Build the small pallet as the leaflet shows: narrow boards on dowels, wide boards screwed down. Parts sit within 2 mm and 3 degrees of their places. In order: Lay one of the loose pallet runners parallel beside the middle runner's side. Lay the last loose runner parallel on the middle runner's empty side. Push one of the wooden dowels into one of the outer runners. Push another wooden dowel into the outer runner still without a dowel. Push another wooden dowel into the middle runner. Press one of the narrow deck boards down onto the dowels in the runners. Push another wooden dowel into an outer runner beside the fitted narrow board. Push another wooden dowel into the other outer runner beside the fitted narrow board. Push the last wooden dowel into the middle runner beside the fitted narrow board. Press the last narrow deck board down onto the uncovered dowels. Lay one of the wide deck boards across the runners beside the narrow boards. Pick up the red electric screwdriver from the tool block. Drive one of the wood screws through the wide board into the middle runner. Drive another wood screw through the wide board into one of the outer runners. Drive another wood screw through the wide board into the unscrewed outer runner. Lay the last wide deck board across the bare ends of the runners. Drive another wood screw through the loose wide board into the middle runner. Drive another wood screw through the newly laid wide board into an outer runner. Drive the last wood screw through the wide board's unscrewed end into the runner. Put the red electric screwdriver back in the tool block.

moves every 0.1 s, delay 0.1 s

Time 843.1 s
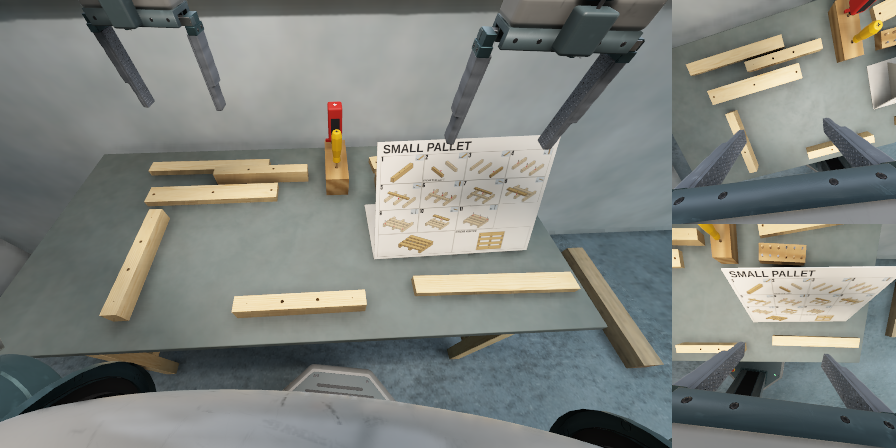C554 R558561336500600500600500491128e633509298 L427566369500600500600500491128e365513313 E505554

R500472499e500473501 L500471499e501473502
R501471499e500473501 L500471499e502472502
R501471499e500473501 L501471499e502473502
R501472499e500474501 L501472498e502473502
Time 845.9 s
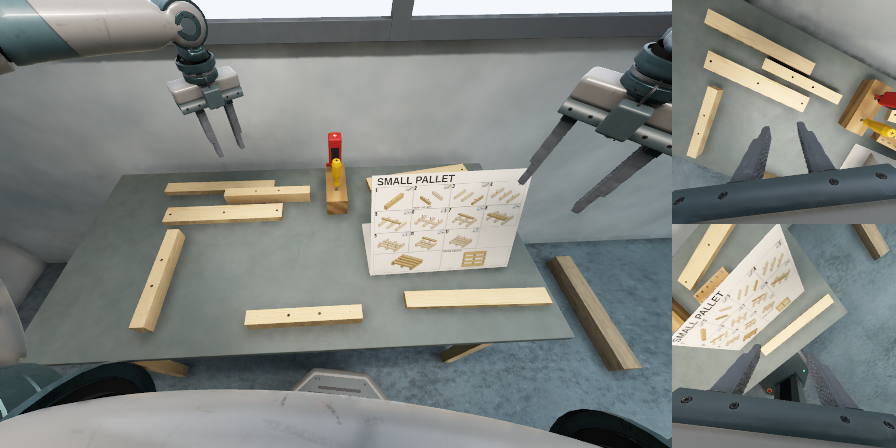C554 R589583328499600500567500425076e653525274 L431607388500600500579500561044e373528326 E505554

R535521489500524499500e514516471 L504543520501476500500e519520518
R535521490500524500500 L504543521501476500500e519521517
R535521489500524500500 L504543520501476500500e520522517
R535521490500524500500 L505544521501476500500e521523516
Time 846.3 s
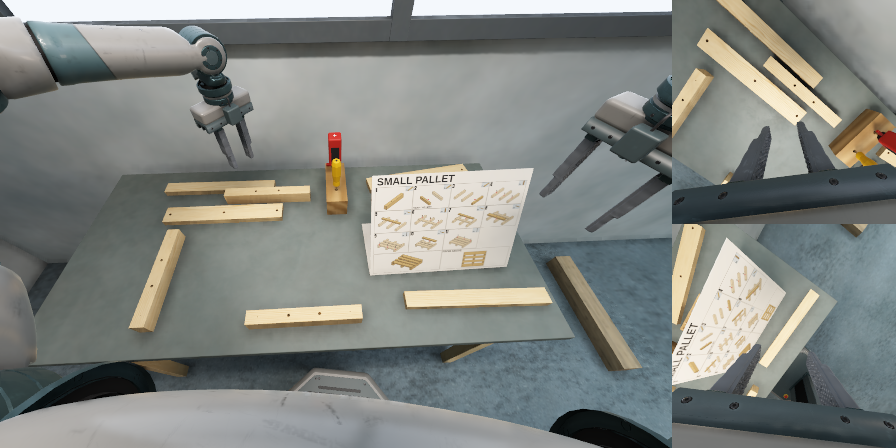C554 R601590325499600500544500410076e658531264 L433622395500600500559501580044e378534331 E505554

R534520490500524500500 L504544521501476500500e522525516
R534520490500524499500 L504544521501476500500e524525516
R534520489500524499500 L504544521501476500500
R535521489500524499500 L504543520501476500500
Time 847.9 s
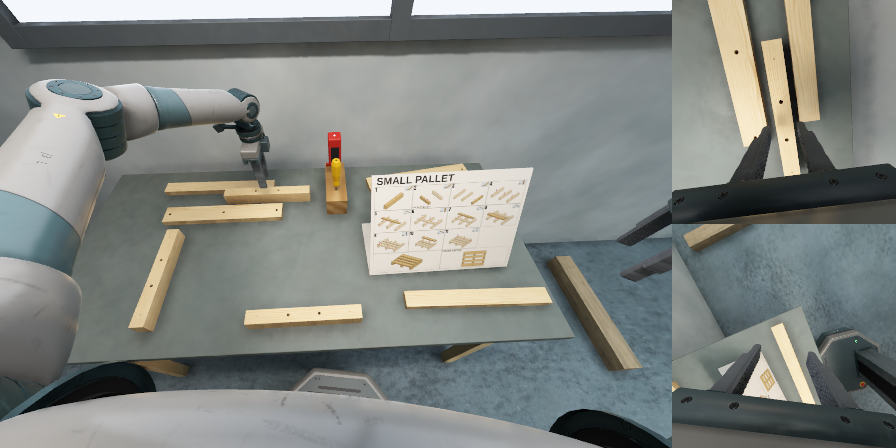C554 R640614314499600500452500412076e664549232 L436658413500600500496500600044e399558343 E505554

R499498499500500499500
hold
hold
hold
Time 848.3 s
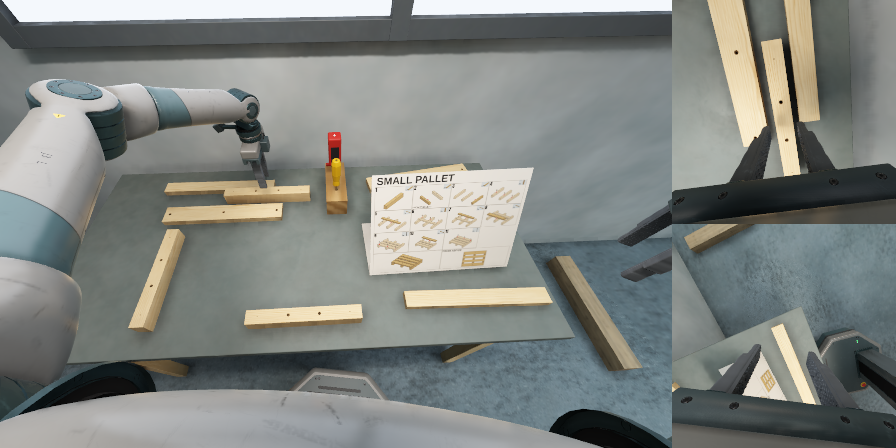C554 R641614314500600500452500412076e665549232 L436658413500600500496500600044e399558343 E505554

hold
R498498499 L498498498
hold
R498497499
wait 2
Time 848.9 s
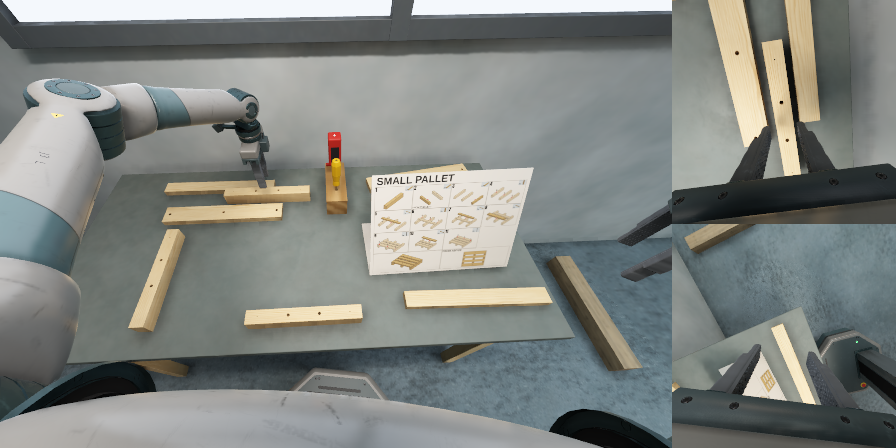C554 R640614314500600500452500412076e664549232 L436658413500600500496500600044e398557343 E505554

hold
L500513500
L500526500e513517503
L499534499
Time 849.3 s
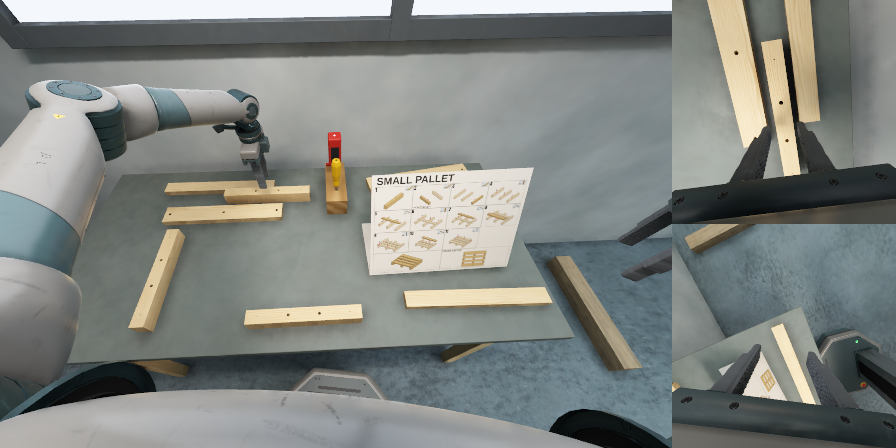C554 R640614314500600500452500412076e665549232 L436660413500600500496500600044e399558343 E505554

L498533499
L499531499
L499528499
L499519499
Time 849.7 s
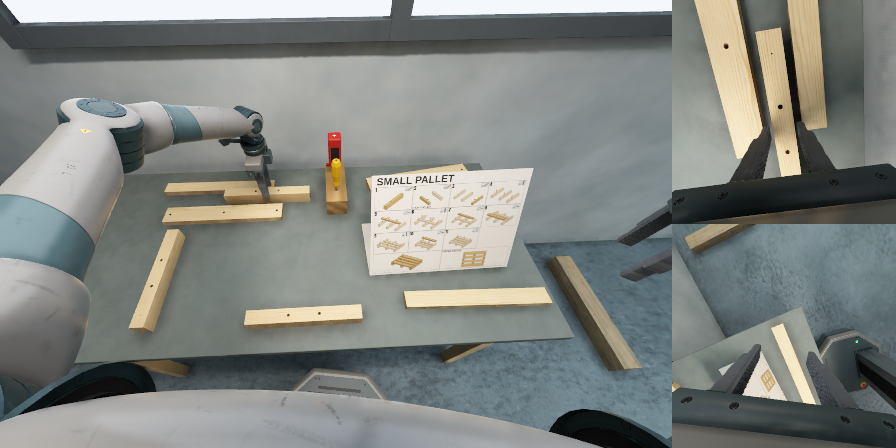C554 R640614314500600500452500412076e664549232 L436671413500600500496500600044e402565343 E505554

L499510499
hold
hold
hold
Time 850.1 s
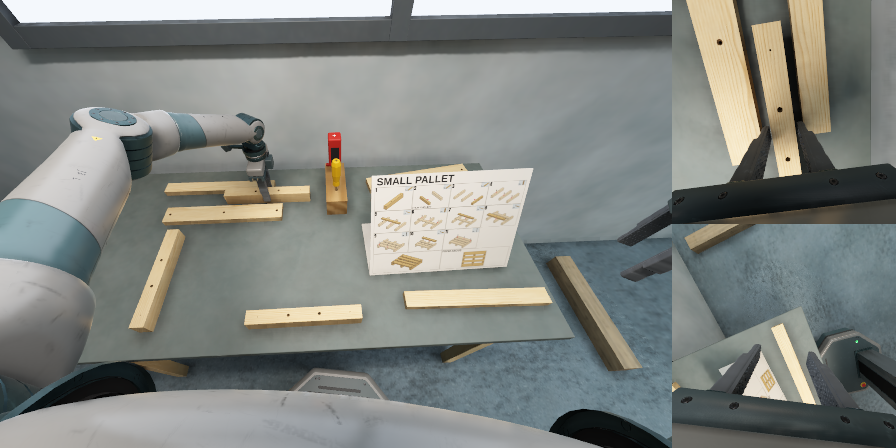C554 R640614314500600500452500412076e664549232 L436675413500600500496500600044e404569343 E505554

L500499499500500500460
L499499499500500500460
L499499499500500500461
L499499499
L499496499
L499482499
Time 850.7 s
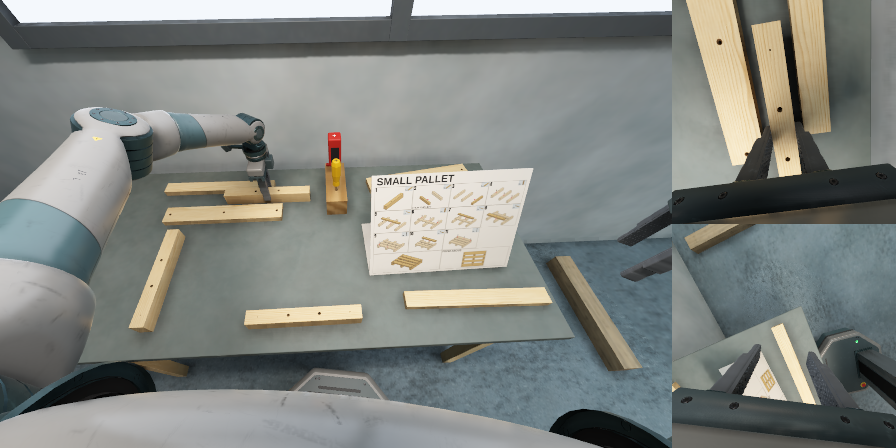C554 R640614314500600500452500412076e664549232 L436675413499600500496500600035e404569343 E505554

L499464499e492477501
L499448499e487466499
R499499498 L495443497500502499500e484463498
L485452491500508499500e477469494
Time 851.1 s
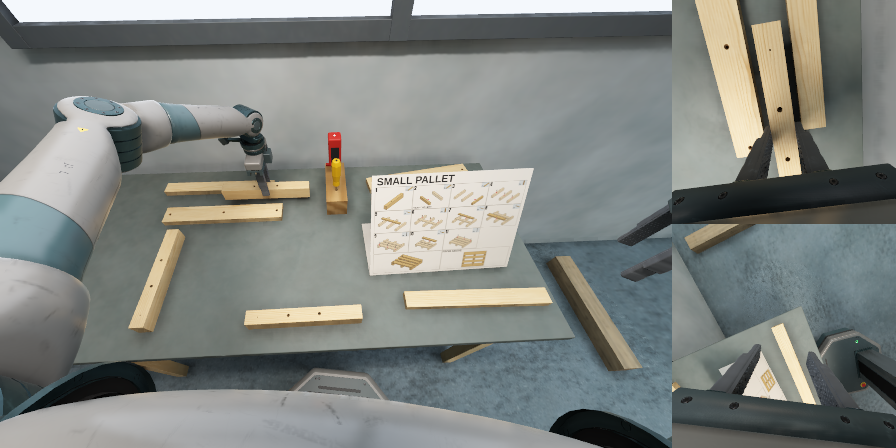C554 R640614314500600500452500412076e665549232 L436669413499600500496500600035e401562343 E505554

L472466485500515500500e469479489
L462482480500521500500e463488484
L457491477499523500500e462494481
L456496476499524500500e463497480
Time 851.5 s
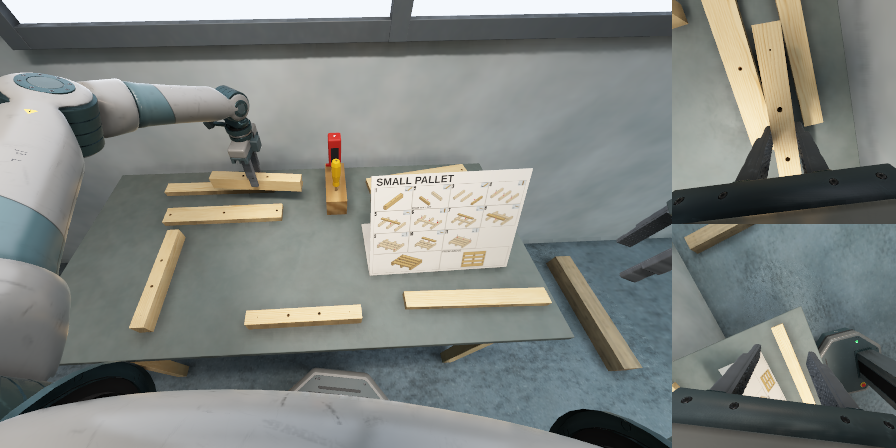C554 R640614314500600500452500412076e664549232 L429654409500600501509499600035e391554340 E505554

L456497476499525500500e464498478
L456499476500525500500e466498479
L456498477500525500500
L456499476500525500500
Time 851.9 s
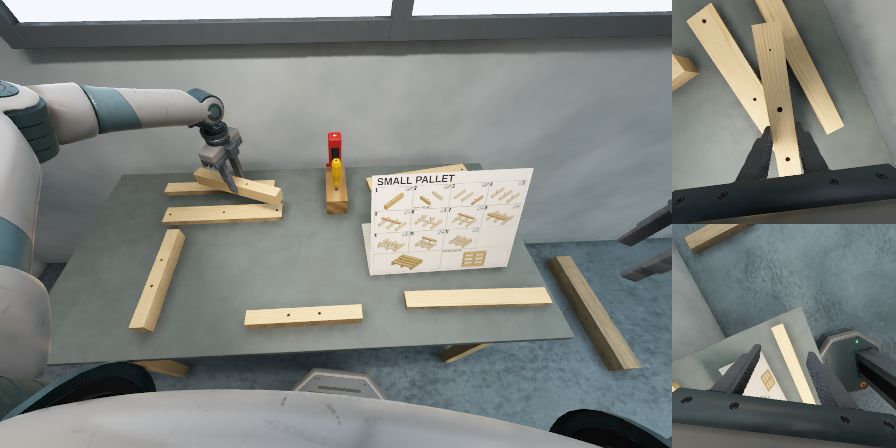C554 R640614314500600500452500412076e665549232 L416653402500600500536500593035e378552332 E505554

L456498477500525500500
L456498477500525500500
L456499477500525500500
L456499476499525500500
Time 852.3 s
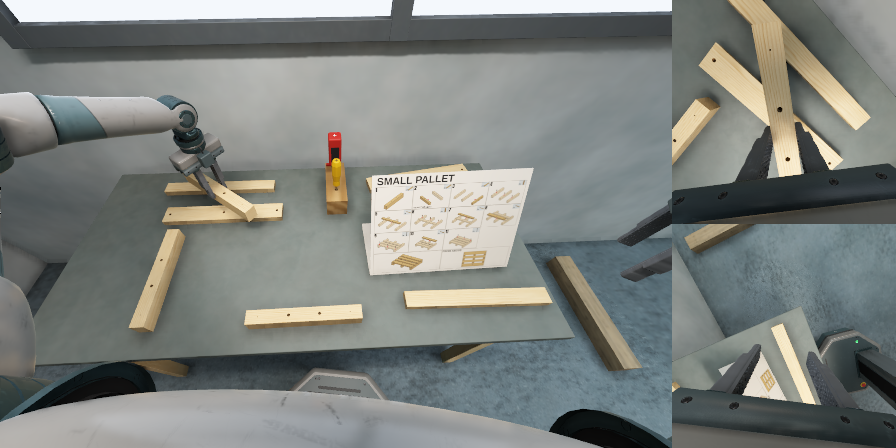C554 R641614314500600500452500412076e665549232 L402653395500600501561499579035e367552324 E505554

L456499476499525500500e475498474
L455498476500524500500e475498473
L455498476500524500500e477497474
L456499476500525500500
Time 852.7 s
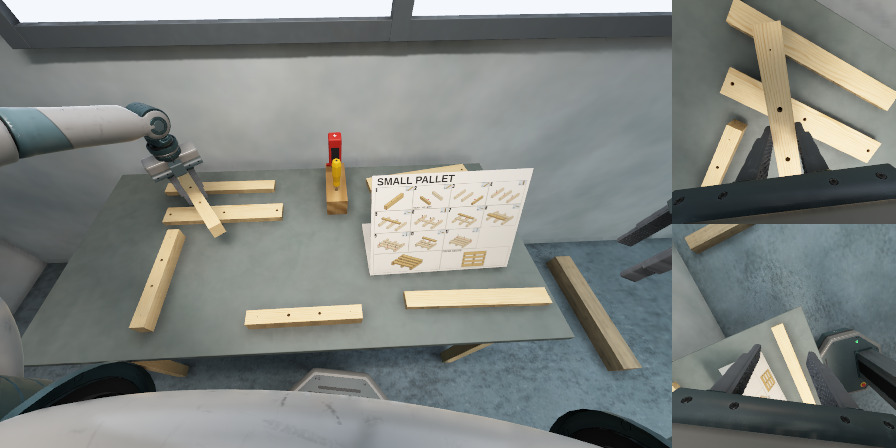C554 R641614314500600500452500412076e665549232 L387654388500600500581500559035e358552315 E505554

L456499477500525501500
L456499477500525501500
L456498477500525500500
L457498477500525500500
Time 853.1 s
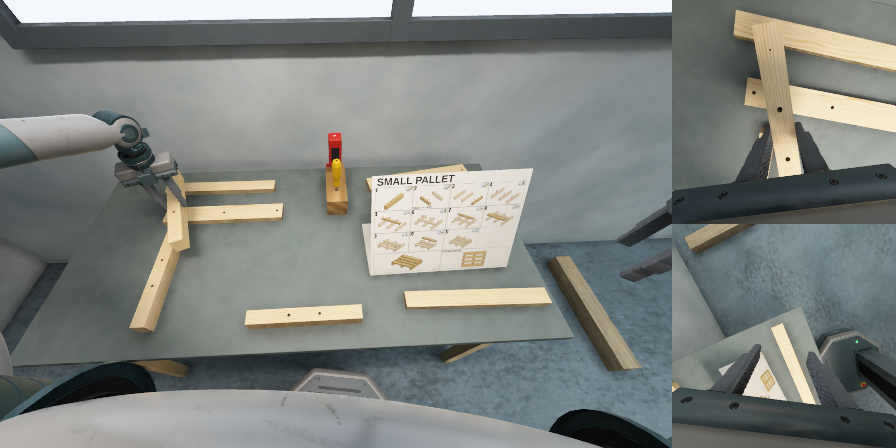C554 R641614314500600500452500412076e665549232 L373654381500600500594500534035e351552306 E505554

L457498477500525500500
L460499478500523501500
L466499481500519501500
L477498487500513500500
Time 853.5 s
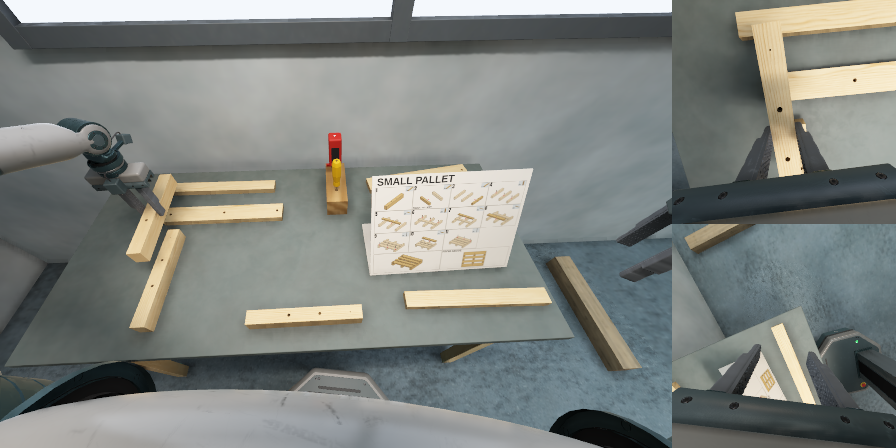C554 R641614315500600500452500412076e665549233 L359654374500600500600500507035e345552296 E505554

hold
hold
hold
hold
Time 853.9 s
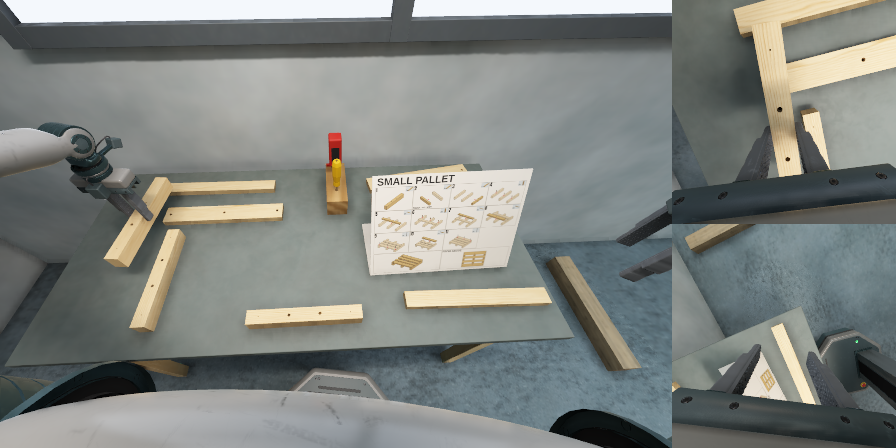C554 R641614315500600500452500412076e665549233 L354654371500600500600500496035e343553293 E505554

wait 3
L501498499
hold
hold
L501498499 B496502504
B485507517
B471513532
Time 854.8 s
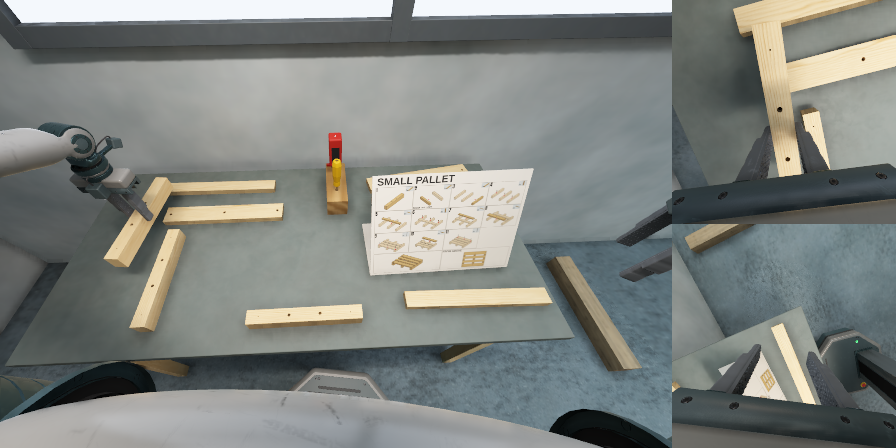C554 R640615314500600500452500412076e665549232 L354654370500600500600500495035e343553292 E505554

B461517541
B461517540
B470513531
B486506515
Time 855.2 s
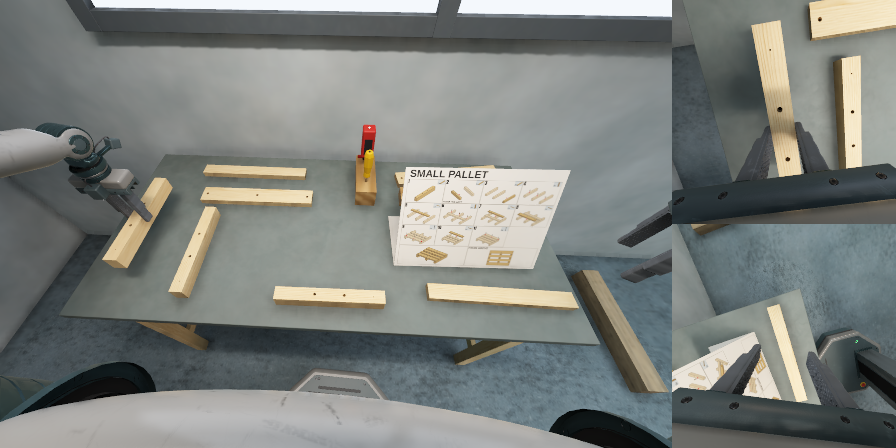C554 R641613314500600501452501412076e666549232 L354654370501600500600499496035e343553292 E505554

hold
hold
hold
L497499496
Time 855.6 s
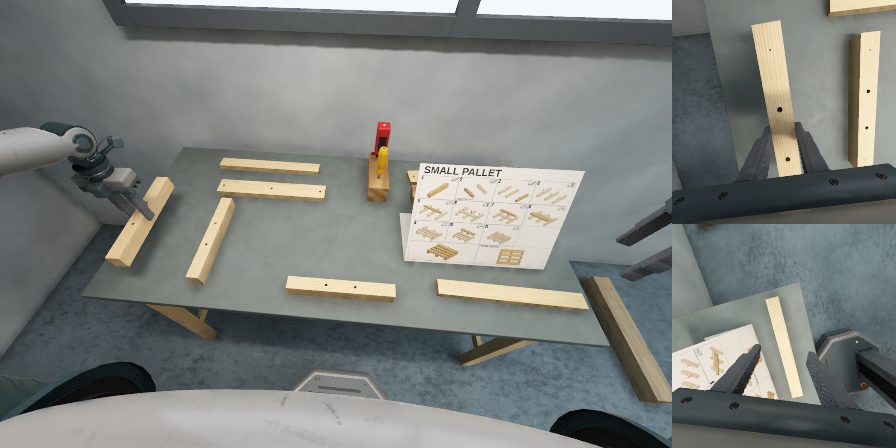C554 R641615315500600500452500412076e665549233 L354654371500600500600500495035e343553293 E505554

hold
hold
hold
hold
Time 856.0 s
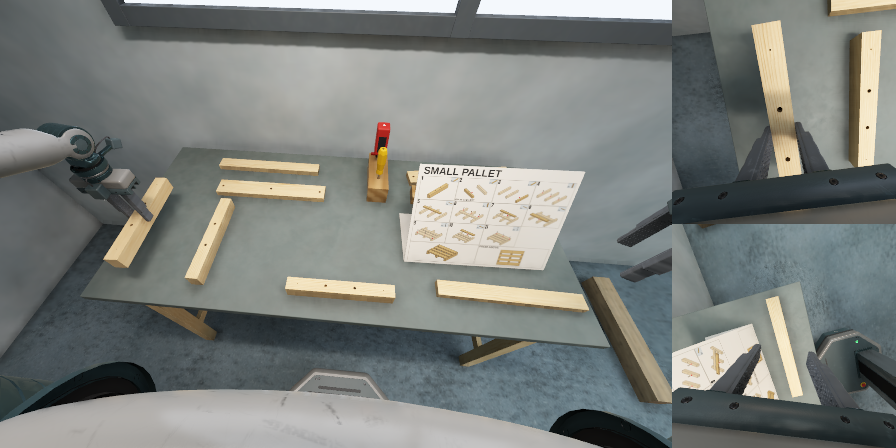C554 R641614315500600501452501412076e666549233 L354654371500600500600500496035e343553293 E505554

hold
hold
hold
hold
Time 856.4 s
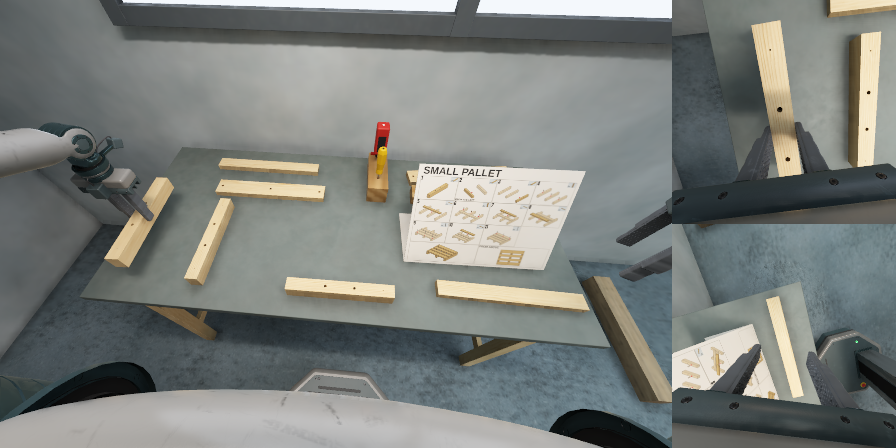C554 R641614315500600500452500412076e665549232 L354654370500600500600500495035e343553292 E505554

hold
L499514499500502500500
L498529499500504500500
L498540498
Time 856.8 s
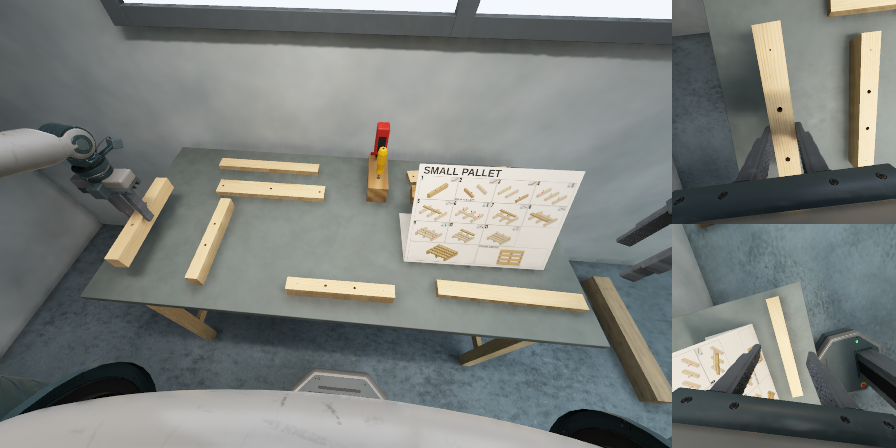C554 R641614315500600500452500412076e665549233 L354655371500600500600500495035e343553293 E505554

L498540499
L499536499
L499530499
L500521499
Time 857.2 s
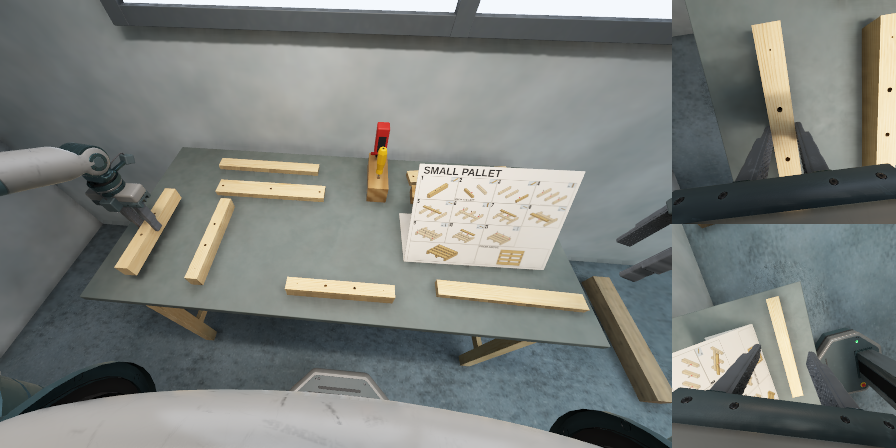C554 R641614315500600500452500412076e665549233 L353667370501600500600499492035e345558296 E505554

L500513499
L500507499
L500504499
hold
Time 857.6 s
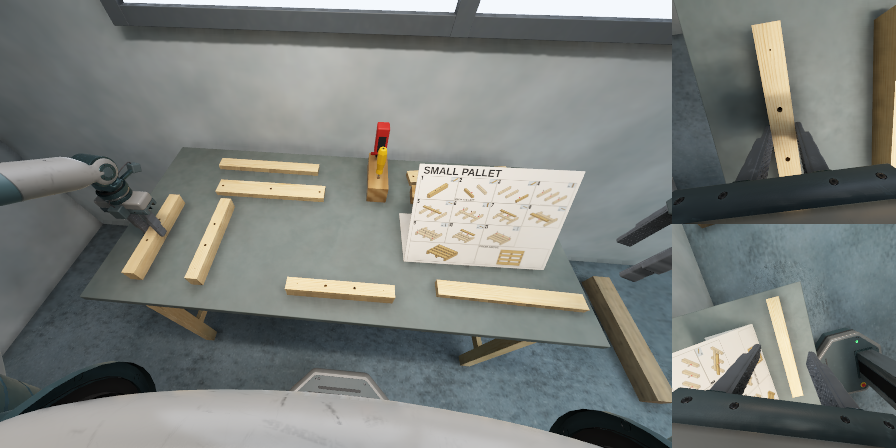C554 R641614315500600500452500412076e665549233 L353674370500600500600500492035e347561298 E505554

hold
L500499499
hold
hold
L500499499500500500515
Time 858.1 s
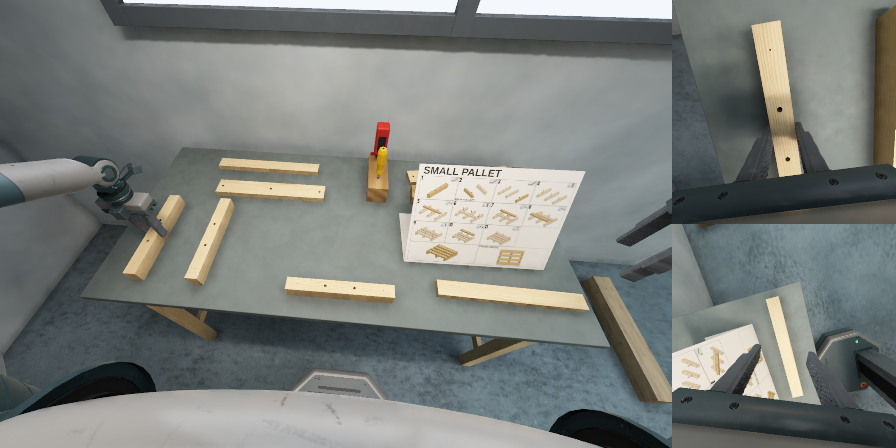C554 R641614315500600500452500412076e665549233 L353675370500600500600500492035e347562298 E505554

hold
hold
hold
L500490499e500494502
L500474499
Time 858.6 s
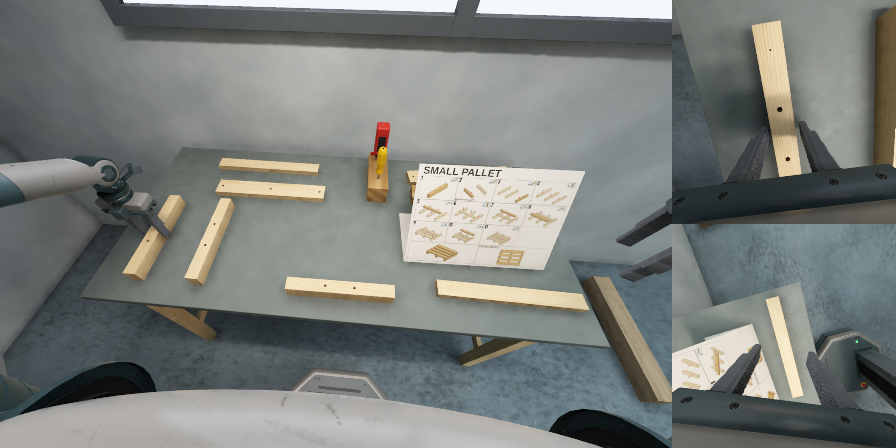C554 R641614315500600500452500412076e665549233 L353675371500600500600500492050e347562299 E505554

L504459497500502500500
L512452494500504500500
L528459490500509500500
L545472485500514500500
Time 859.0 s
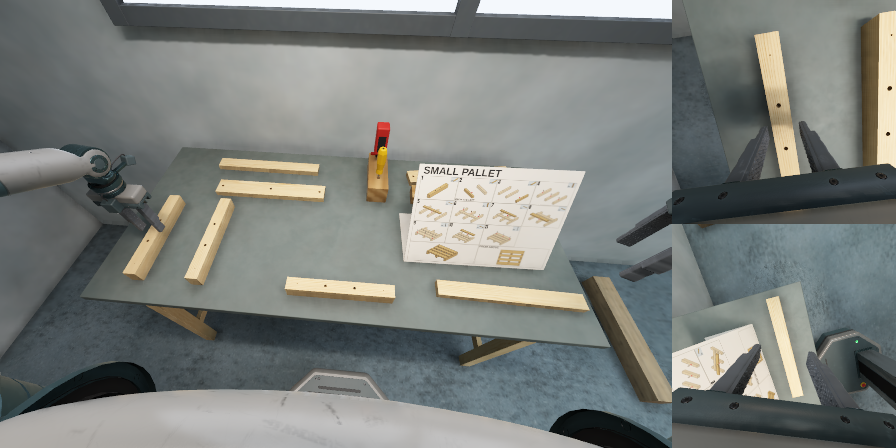C554 R641614315500600500452500412076e665549233 L354667370500600500600500491050e344557295 E505554

L559486481500518500500e499493499
L566494478499520500500e502496504
L568498477499521500500e505496510
L569499476499521500500e508498515
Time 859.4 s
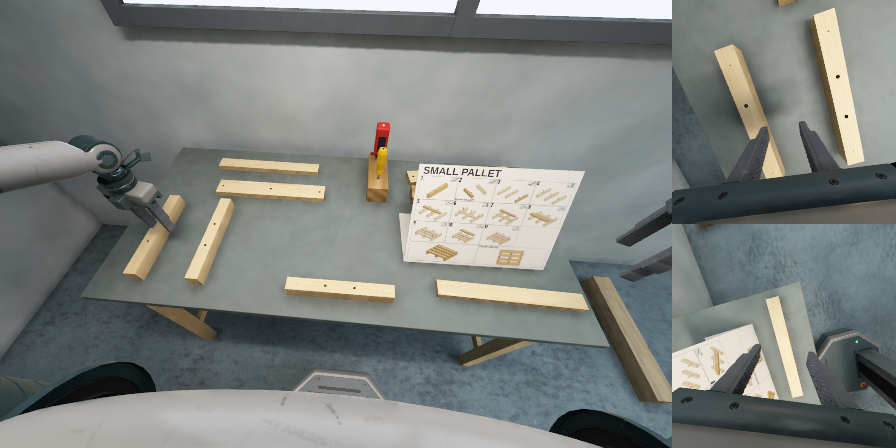C554 R641614315500600500452500412076e665549233 L368659366500600501597500476050e343554293 E505554

L569499476500521500500e510499518
L570499476500521499500e513501522
L570500476500521499500e515502525
L570500476500521499500e519504529
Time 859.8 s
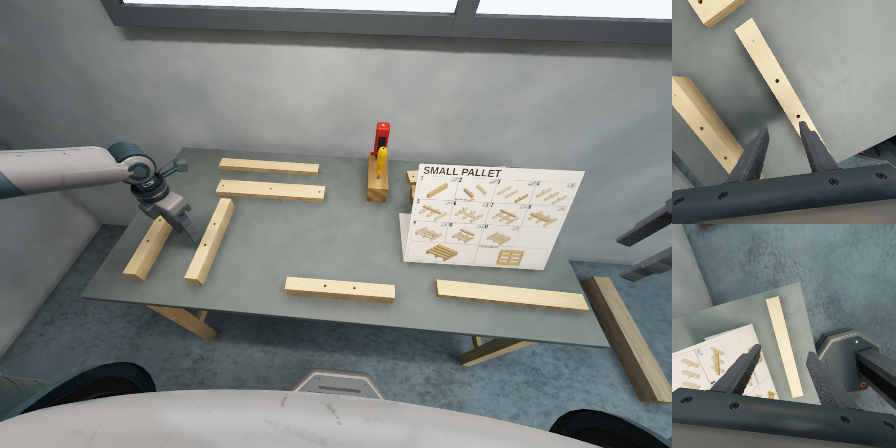C554 R641614315500600500452500412076e665549233 L393658358499600500587501451050e345553298 E505554

L569500476500522499500e523503533
L569500476499522499500
L569500476499521499500
L569500476499521500500
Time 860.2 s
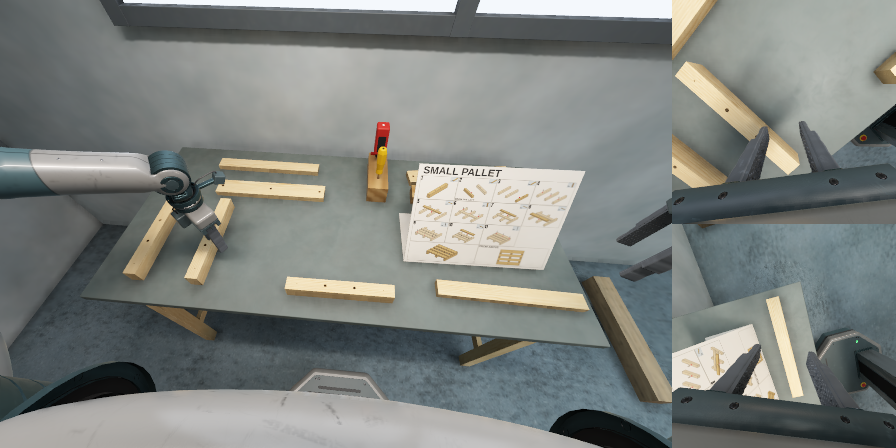C554 R641614315500600500452500412076e665549233 L415658350500600501573501432050e352554308 E505554

L569499476500521500500e540507543
L569500476500521499500e545505544
L569499477500521499500
L569500476500521499500
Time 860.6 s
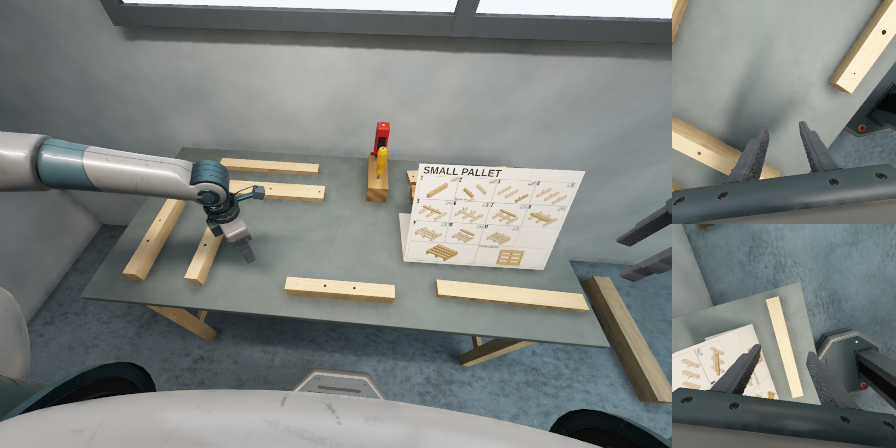C554 R640614315500600500452500412076e665549233 L435659344499600500557500418050e364556321 E505554

L569500476500522500500
L569500476500522499500
L569499476500522499500e567508537
L569499477500521499500e571506534
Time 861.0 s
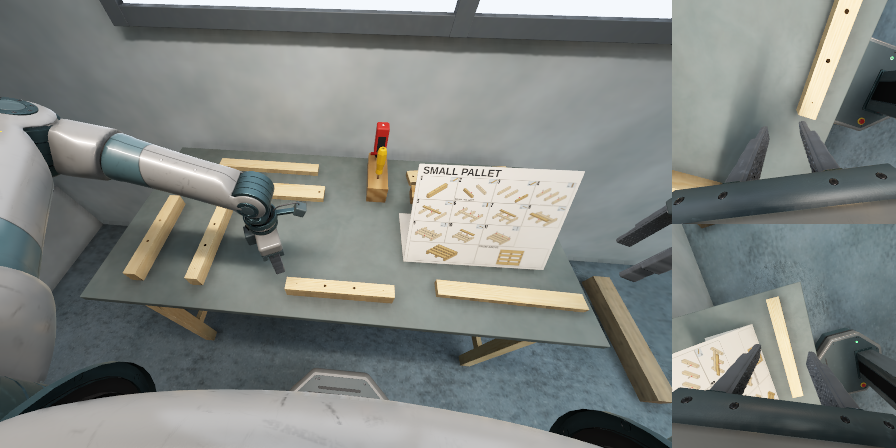C554 R640615315500600500452500412076e665549233 L457659337499600500536500407050e382559335 E505554

L569499476500521500500
L569500477500521500500
L565500477500520500500
L559500479500518499500
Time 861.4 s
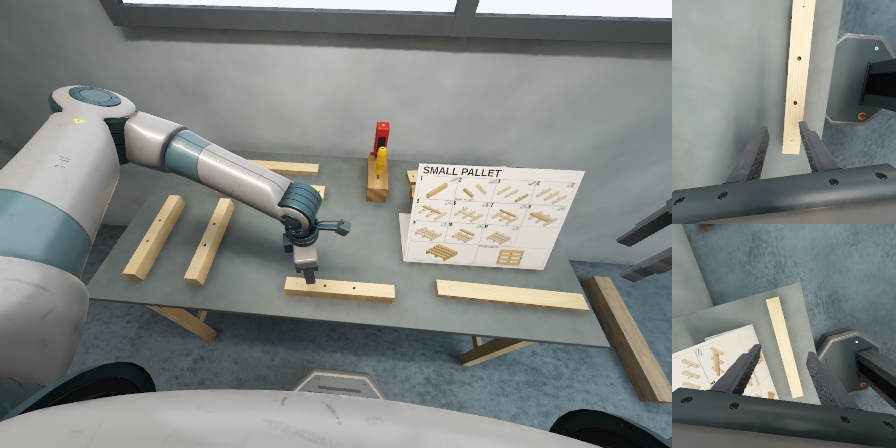C554 R640614314500600500452500412076e664549233 L483659329499600500510500400050e406561345 E505554

L545499483500514499500
L526499490
L511499495500504499500
hold
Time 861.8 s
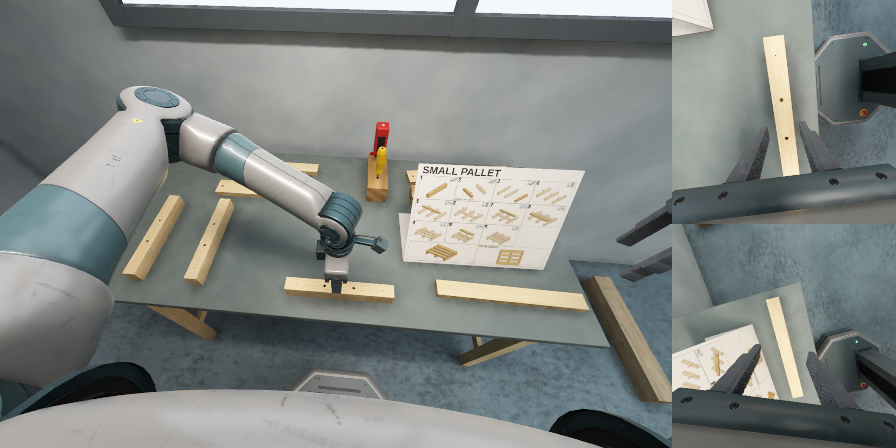C554 R640614314500600500452500412076e664549233 L499659323499600500493500400050e423563349 E505554

hold
hold
hold
hold
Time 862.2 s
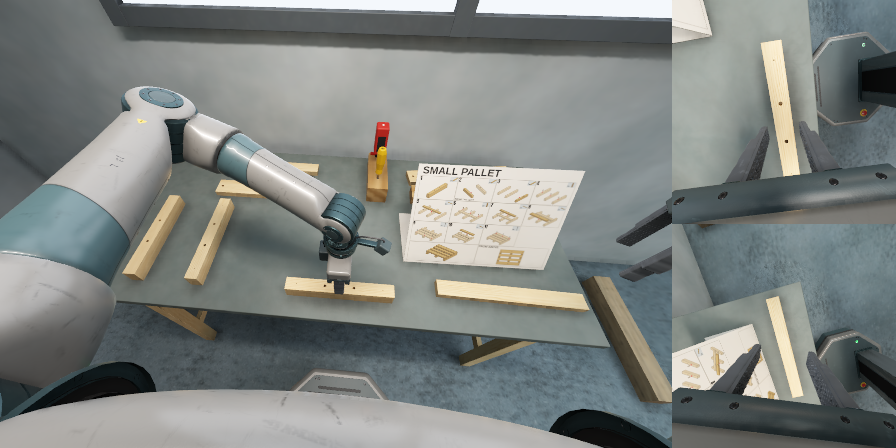C554 R640614315500600500452500412076e664549233 L500659323500600500492500400050e424563349 E505554

hold
L498500500
hold
hold
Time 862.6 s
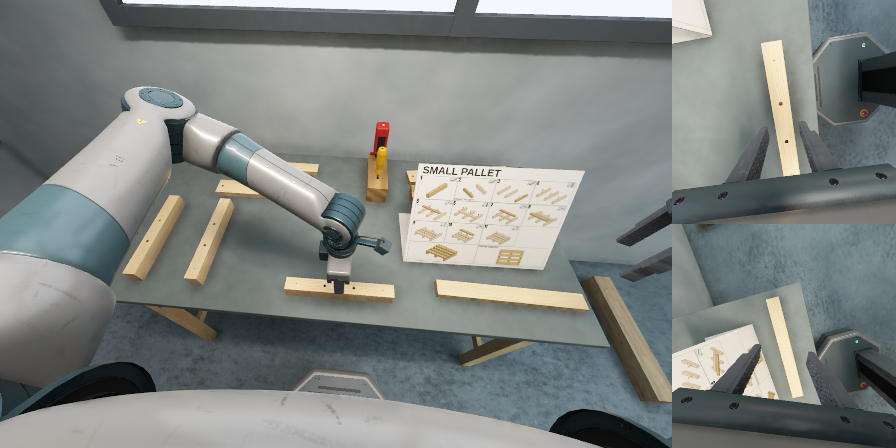C554 R640614315500600500452500412076e664549233 L500659323500600500492500400050e424563349 E505554

hold
L498511499
L498523499
L498530499e504520497
L499529500e505519497
